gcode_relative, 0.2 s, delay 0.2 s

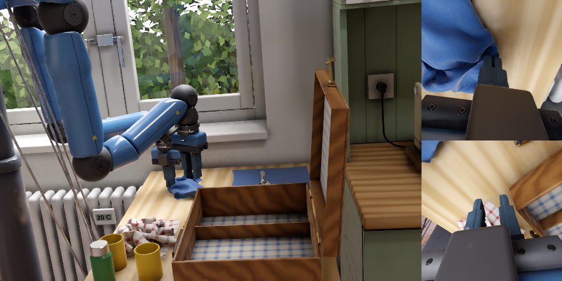R 385 -146 128, 0 0 -100, 45 -89 0, 24. L 400 91 22, 0 0 -100, -74 67 0, 2. Base. Camera -185 -1514 659, 41 87 -28, 89 -45 -10

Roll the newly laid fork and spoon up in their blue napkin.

T2 G91 G1 X0.0 Y0.0 Z0.0 A0.0 B0.0 C0.0 S35.9
